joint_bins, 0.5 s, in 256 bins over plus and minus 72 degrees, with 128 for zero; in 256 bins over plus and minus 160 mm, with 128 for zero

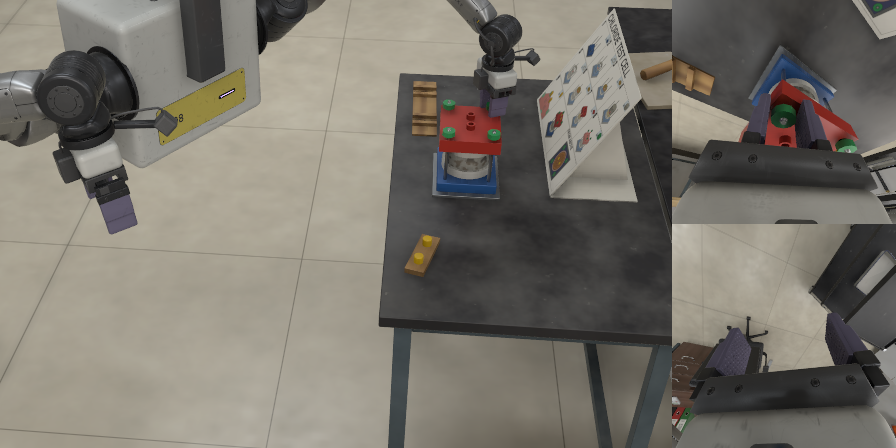R joints 6 108 21 127 -61 91 -26, 334 -382 1310, 14 6 -99, 92 -37 10, 94. L joints 46 101 -81 94 -83 55 52, 275 678 959, 0 0 -100, 87 -49 0, 33. Torso joints 423. Base. Camera 1253 -976 2088, -52 60 -61, 75 66 0

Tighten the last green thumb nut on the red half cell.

128 128 128 128 128 128 128 255 128 128 128 128 127 128 232 90 128 128 128 128
